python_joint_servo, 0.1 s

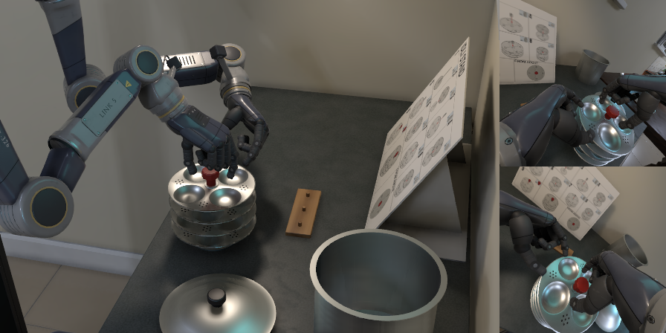R joints -11 28 -55 92 -12 -94 66, 414 79 150, 1 0 -100, 100 -3 1, 38, tips 15 11 124, 15 83 126, 6 44 74, -10 40 66, -21 39 60. L joints 14 12 16 76 63 -95 -24, 436 153 137, -27 -82 -50, -95 31 -1, 34, tips 15 -13 124, 15 -80 125, 6 -44 74, -10 -41 66, -21 -39 60. Torso joints 678. Base. Camera 719 -976 884, -18 81 -55, 98 20 -3
right.servo_j([-0.197, 0.487, -0.961, 1.612, -0.204, -1.636, 1.148])
right.gripper.move(0.038)
right.move_thumb(0.015, 0.011, 0.124)
right.move_index(0.015, 0.083, 0.126)
right.move_middle(0.006, 0.044, 0.074)
right.move_ring(-0.010, 0.040, 0.066)
right.move_little(-0.021, 0.039, 0.060)
left.servo_j([0.253, 0.206, 0.273, 1.331, 1.101, -1.659, -0.427])
left.gripper.move(0.034)
left.move_thumb(0.015, -0.013, 0.124)
left.move_index(0.015, -0.080, 0.125)
left.move_middle(0.006, -0.044, 0.074)
left.move_ring(-0.010, -0.041, 0.066)
left.move_little(-0.021, -0.039, 0.060)
torso.move(0.678)
base.move(0.000, 0.000, 0.000)

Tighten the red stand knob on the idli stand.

right.servo_j([-0.178, 0.479, -0.967, 1.625, -0.199, -1.622, 1.116])
right.gripper.move(0.031)
right.move_thumb(0.015, 0.016, 0.125)
right.move_index(0.015, 0.079, 0.126)
right.move_ring(-0.010, 0.041, 0.066)
left.move_thumb(0.015, -0.014, 0.124)
left.move_index(0.015, -0.081, 0.125)
left.move_ring(-0.010, -0.041, 0.065)
